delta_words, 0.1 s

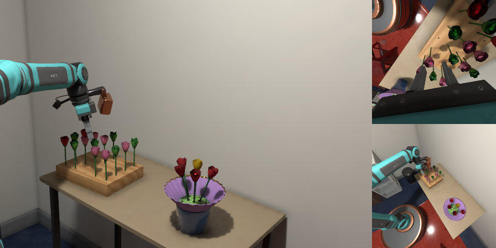R -325 520 1366, 23 97 1, -30 6 95, 39. Base. Camera 735, 2 32 95, 100 -6 0

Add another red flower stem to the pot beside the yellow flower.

R left 66 down 9 away 42 tipaway 1 tipleft 2 B500500500
